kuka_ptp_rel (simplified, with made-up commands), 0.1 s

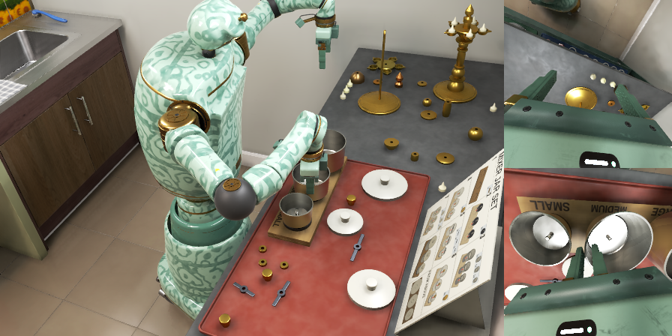R joints 103 52 -87 123 129 -108 99, 430 -192 97, -2 7 -100, -13 99 7, 15. L joints 108 83 -73 123 155 -138 95, 385 384 187, 0 0 -100, 0 100 0, 110. Torso joints 230. Base. Camera 627 -1250 1061, -25 73 -63, 96 25 -9

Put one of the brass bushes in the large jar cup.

R: PTP_REL {A1 1.03, A2 0.07, A3 0.58, A4 -0.04, A5 1.86, A6 -1.16, A7 0.83}
